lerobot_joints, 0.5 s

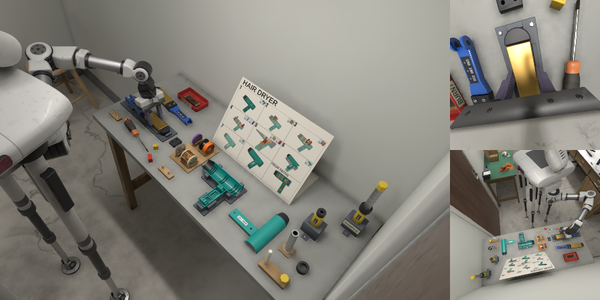R joints -53 104 91 120 69 73 44, 642 -99 37, -7 -21 -98, -96 30 0, 44. Torso joints 508. Base. Camera -140 -793 1021, 60 27 -75, 48 -87 7
{"j1.pos": -53.3, "j2.pos": 104.3, "j3.pos": 90.9, "j4.pos": 119.6, "j5.pos": 69.1, "j6.pos": 72.9, "j7.pos": 43.8, "grip.pos": 40, "t1.pos": 507.6, "forward.pos": 0.0, "left.pos": 0.0, "turn_left.pos": 0.0}

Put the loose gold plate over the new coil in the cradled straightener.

{"j1.pos": -53.4, "j2.pos": 104.3, "j3.pos": 91.0, "j4.pos": 119.7, "j5.pos": 69.2, "j6.pos": 72.8, "j7.pos": 43.8, "grip.pos": 52, "t1.pos": 507.4, "forward.pos": 0.0, "left.pos": -0.1, "turn_left.pos": 0.0}
